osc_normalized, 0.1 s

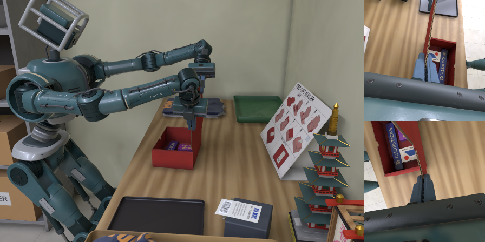R 623 -170 199, -1 44 -90, 100 -2 -3, 2. L 624 48 272, 3 -71 -70, -100 1 -6, 2. Base. Camera 785 -1233 617, -17 92 -35, 98 18 -1

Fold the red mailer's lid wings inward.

[0.000, 0.000, 0.000, 0.000, 0.000, 0.000, 0.99, -0.004, -0.001, -0.001, -0.002, -0.013, 0.000, 1.00, 0.000, 0.000, 0.000]
